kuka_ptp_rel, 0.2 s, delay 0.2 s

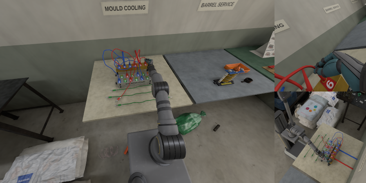R joints 5 71 -6 49 -8 -24 98, 814 -61 149, 83 54 -13, 54 -84 1, 0, tips 16 34 105, 21 42 105, 5 47 106. Torso joints 558. Base. Head -9 52. Camera 14 146 674, 62 -9 -78, -15 -99 0

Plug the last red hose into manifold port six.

SET_thumb({thumb_x -1.2, thumb_y -6.0, thumb_z 5.5})
SET_index({index_x 1.3, index_y 3.3, index_z 2.0})
SET_middle({middle_x 0.2, middle_y 3.7, middle_z 2.1})
